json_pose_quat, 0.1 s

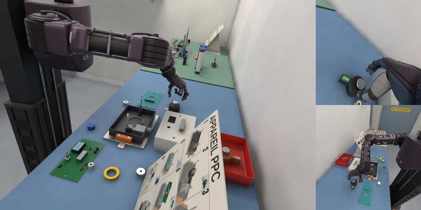R 493 105 935, 0 0 -100, 99 -15 0, 51, tips 13 7 104, 20 71 105, 5 71 105, -8 33 55, -18 33 50. Base. Camera 423 -721 1358, -1 86 -50, 99 8 11
{"arm": {"position": [0.493, 0.105, 0.935], "rotation": [0.003, -0.760, -0.650, 0.000], "gripper": 0.051, "thumb": [0.013, 0.007, 0.104], "index": [0.020, 0.071, 0.105], "middle": [0.005, 0.071, 0.105], "ring": [-0.008, 0.033, 0.055], "little": [-0.018, 0.033, 0.050]}, "base": [0.000, 0.000, 0.000]}

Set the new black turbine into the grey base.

{"arm": {"position": [0.493, 0.105, 0.929], "rotation": [0.002, -0.759, -0.651, 0.000], "gripper": 0.045, "thumb": [0.013, 0.013, 0.104], "index": [0.020, 0.065, 0.105], "middle": [0.005, 0.066, 0.105], "ring": [-0.008, 0.034, 0.055], "little": [-0.018, 0.033, 0.049]}}
